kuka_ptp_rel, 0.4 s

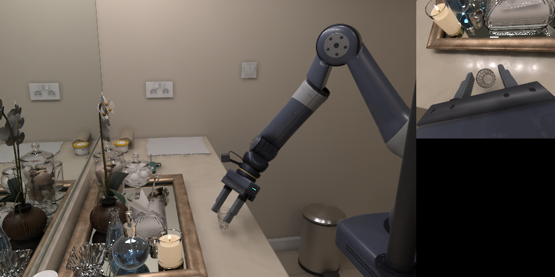R joints -53 45 98 70 33 64, 262 463 885, -20 58 -79, 94 33 1, 57. Torso joints 518. Camera -607 652 1363, 95 -16 -28, -16 -99 1

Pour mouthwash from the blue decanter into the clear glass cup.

PTP_REL {A1 -2.01, A2 -4.34, A3 -4.09, A4 -9.73, A5 3.05, A6 13.66}
